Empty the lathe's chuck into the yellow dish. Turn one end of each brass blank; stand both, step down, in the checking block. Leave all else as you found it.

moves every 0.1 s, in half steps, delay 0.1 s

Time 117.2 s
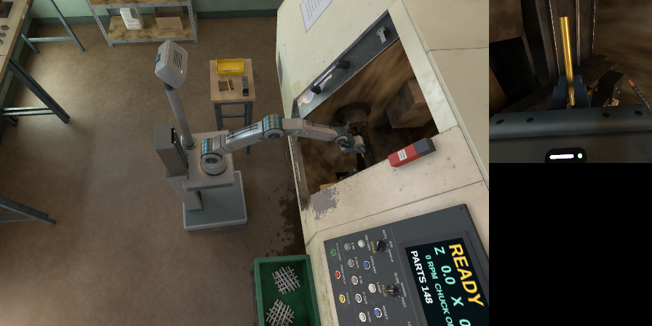C566 R661841422574567497567426507009e533776421

R382480476476484510500
R376508479467476515500
R373530481460472518500
R373538481456470519500
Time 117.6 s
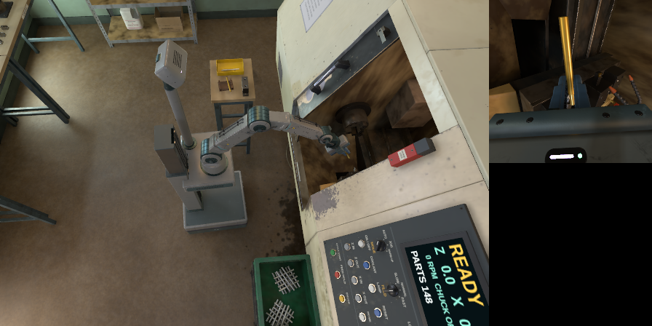C566 R636840418570571493569436533009e516760421

R373540483456468519500e432456519
R377538485456468519500e435462525
R380534492456470519500e437470536
R386530501454468519500e440476545
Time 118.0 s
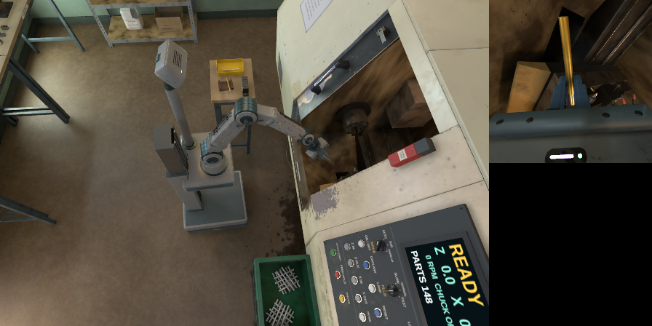C566 R611848415563576485564460565009e502752427

R397526511454468519500e446482546
R408524519454468521500e452486543
R418518529456468521500
R427514536456468521500
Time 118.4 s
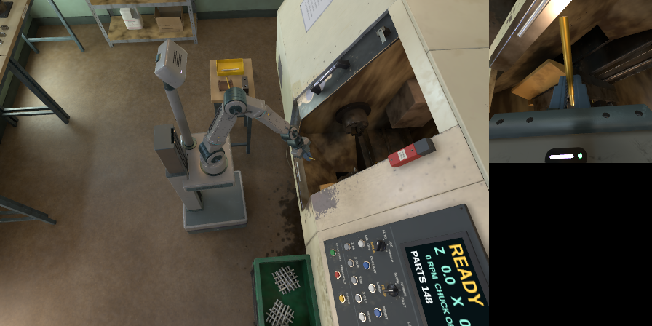C566 R591853418558577474549492587009e491749435

R436508540456468521500
R444508541454468521500
R450506544456468521500
R452504545456468521500
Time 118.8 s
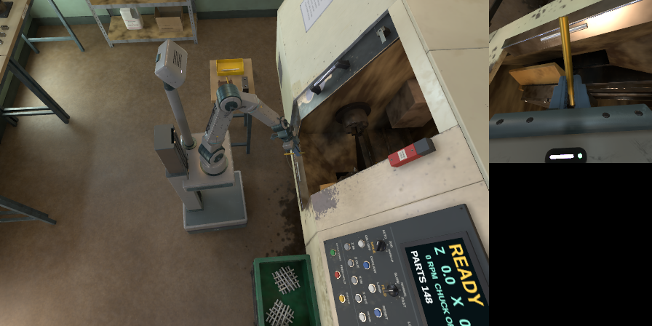C566 R579855427555575463526527593009e486748438

R452504543456468521500
R455504541458468519500
R455504541458468519500
R455504541456468521500
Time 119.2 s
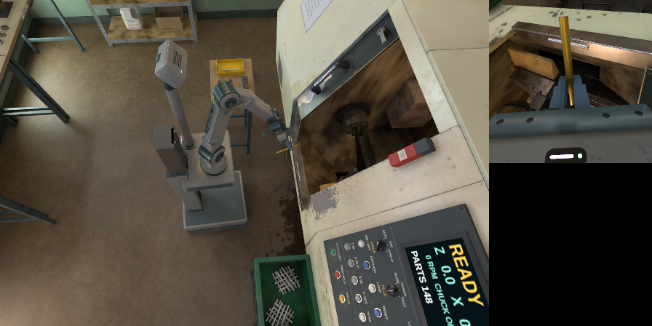C566 R570855434555570454503553585009e484748440

R455502541456468521500
R455502541458468521500
R454502543458468519500
R456502545457468517500
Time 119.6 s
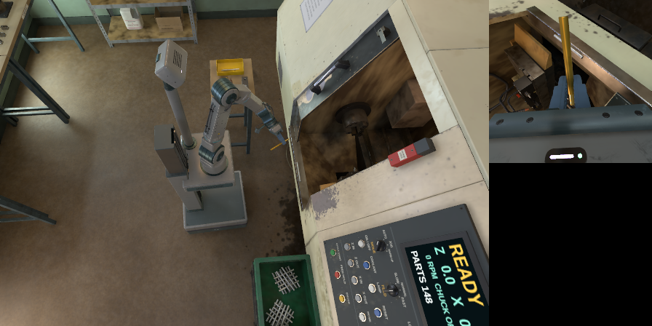C566 R560856443557562446476575561009e482749445

R455502549455468517500
R452502553455468515500
R452502557455466513500
R453502561456466511500
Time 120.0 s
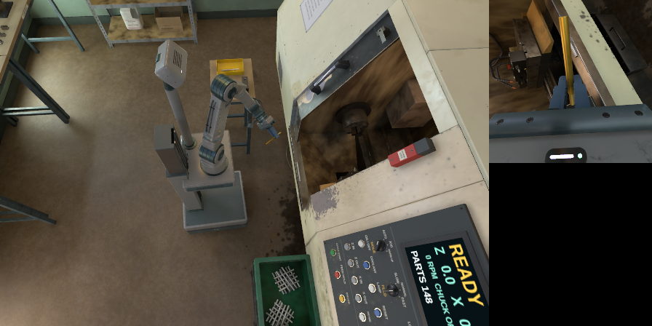C566 R549856455566549442455586522009e480752456

R453502563456466507500
R454502565457464505500
R454502569457462503500
R456500570457462503500e468526555
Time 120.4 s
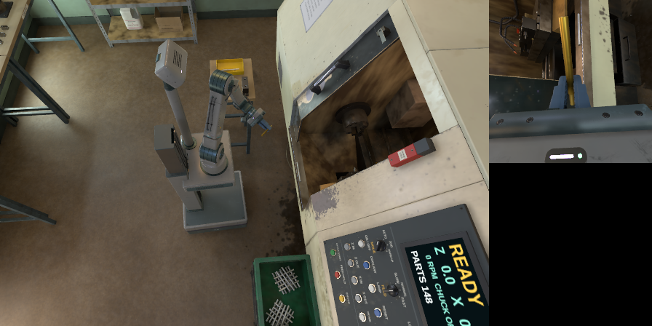C566 R540857467577536447451586486009e477755464

R457500572457462501500
R459500572458462499500
R459502572458462497500
R459502572460460497500
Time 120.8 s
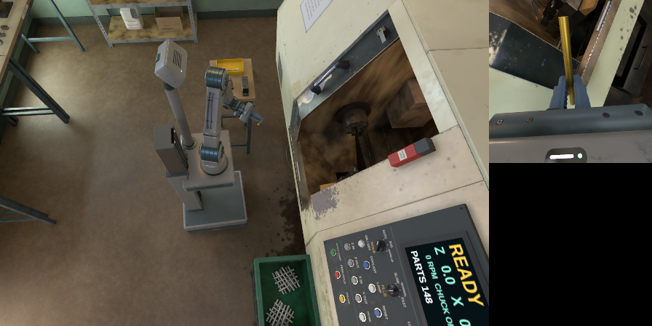C566 R531857481590521461460576448009e471761475

R459502572460458495500
R461502573460458495500
R461504573461458493500
R461504575461458493500
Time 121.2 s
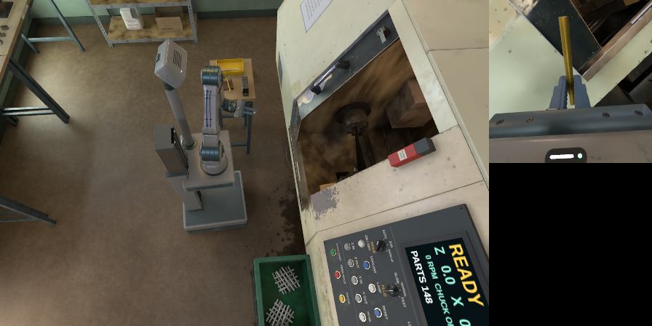C566 R523857497598510485482557420009e464766483

R461504575461458493500
R461504575463458494500
R459506576463458494500
R457506576463458494500
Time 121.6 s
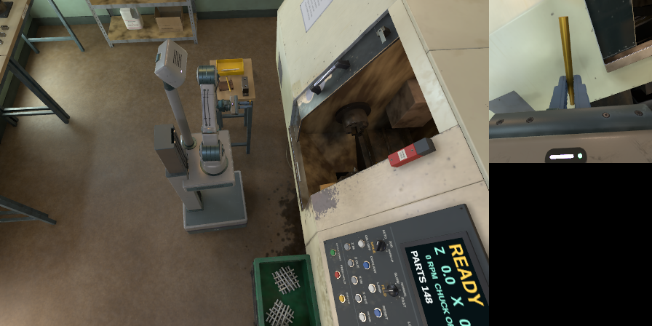C566 R513859514598504517515529406009e457770487

R454506577463458494500
R455508575465460494500
R463508563470468495500
R474504544478476496500
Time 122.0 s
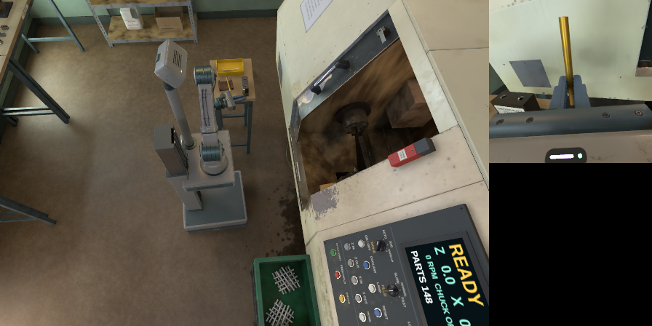C566 R504860529591507542541505409009e454770487

R486502522
R495500507
R500500502500500500500
hold
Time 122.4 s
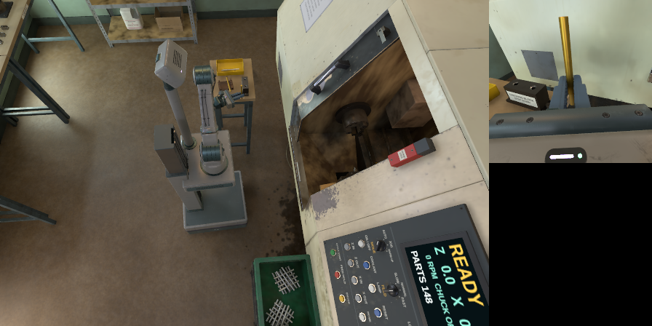C566 R502861533588509546546500411009e454770486

R502498500
R505500519502500500500
R507500544504498503500
R512500573506498503500
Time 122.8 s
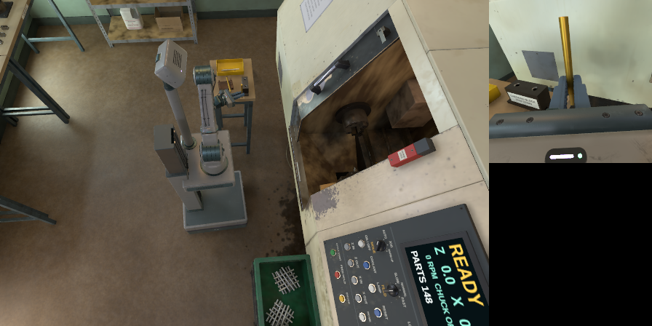C566 R503861537588509547547501412009e455771487

R515498594506496503500e505520517
R516498608508496503500
R515498612508496503500
R516498608508496503500
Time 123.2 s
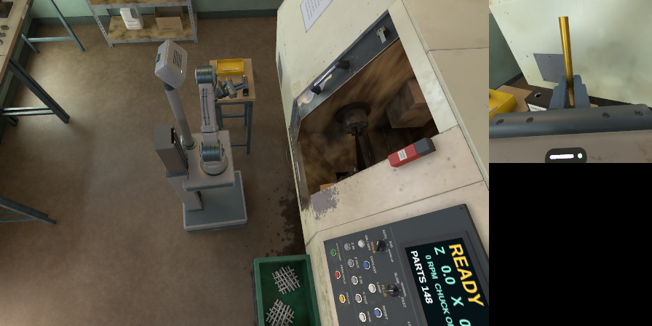C566 R506860558587508548548507412009e456776492

R514500598506496503500
R508508574504498503500
R502516549502498502500
R500512524
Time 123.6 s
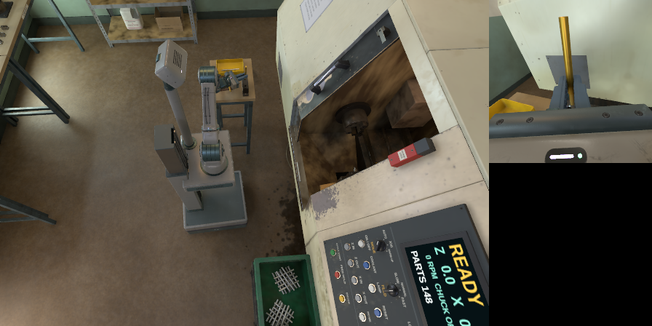C566 R508862574586509549549510413009e458783498

hold
hold
hold
hold
hold
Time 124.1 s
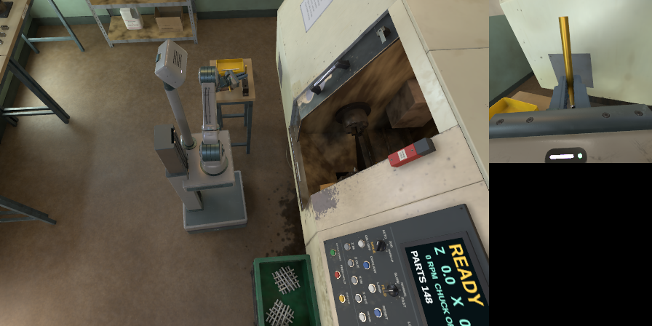C566 R508863575586509550549510413009e458783498

R500500500
hold
hold
R500500500
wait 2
R498508500
R498514500
R498518500
R498518498
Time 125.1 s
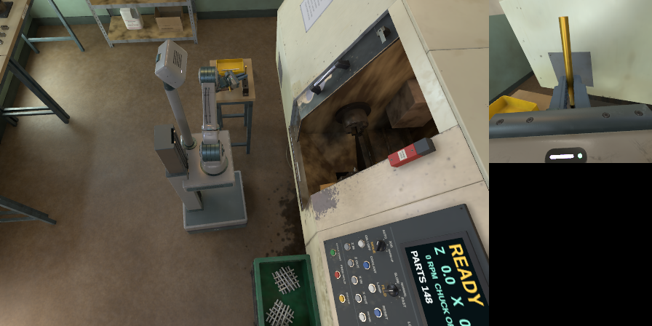C566 R508864575586508550549510413009e458785499

R500520500
hold
R502516500
hold
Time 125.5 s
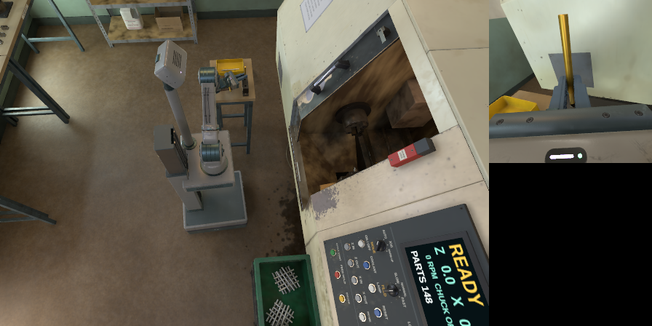C566 R507865575586507550549511414009e458786500

R502514500
R502504500
R500496500
R498494498
R499498494
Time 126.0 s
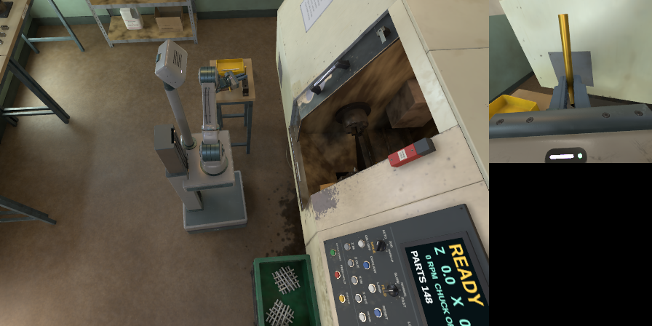C566 R507864575586509550549510413009e458785499

R499508496
R500514498
hold
R500502498
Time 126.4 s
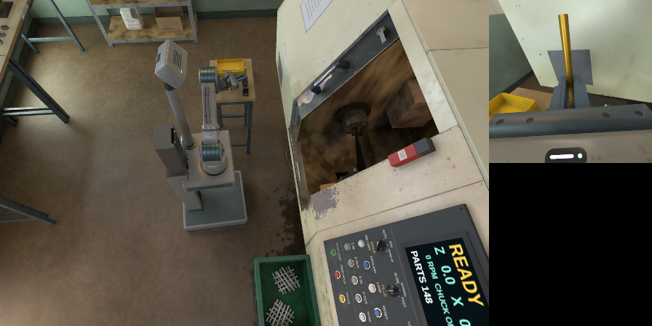C566 R507866574586509550549510413009e458786499

hold
hold
R503504494
R506508491
R506512491
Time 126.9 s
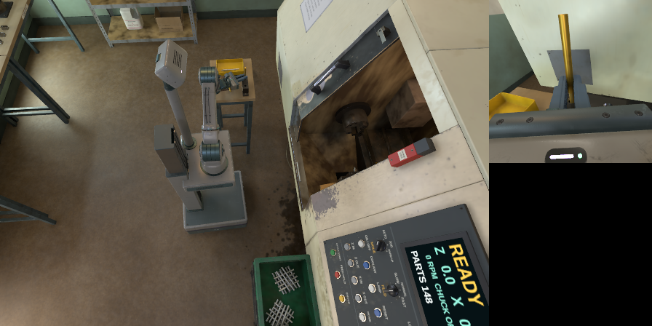C566 R507866574586509550549510413009e458786500

R505514493
R503512492
R506510491
R505510493
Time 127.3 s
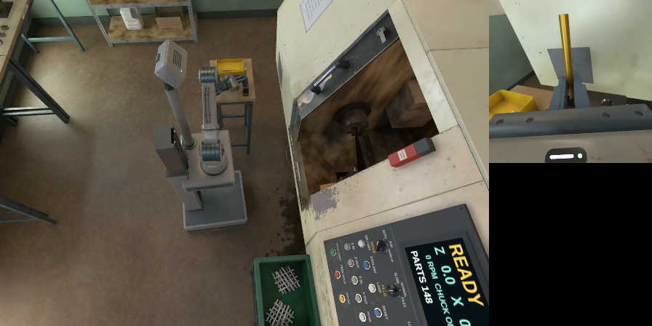C566 R507869574586508551550511414009e458787501

R505510493496502497500
R503510496492502497500
R500508500489502494500
R499506504487502494500
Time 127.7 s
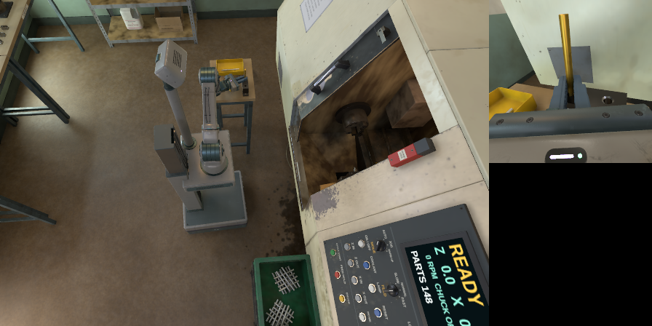C566 R507870574586508551550509414009e457788501

R499504506487502494500
R499502504
R498500502
hold
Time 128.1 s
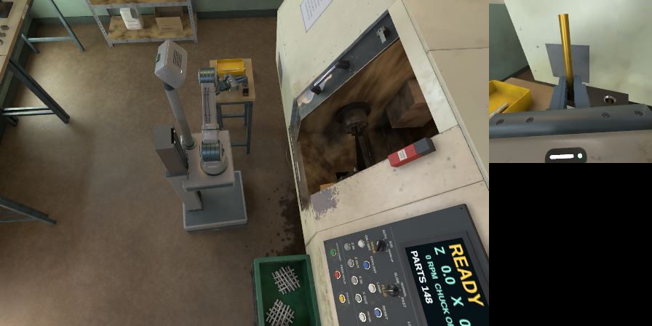C566 R507871575587509549549500413009e457790502

R500500500
R500500500500500500524
hold
R502498500
hold
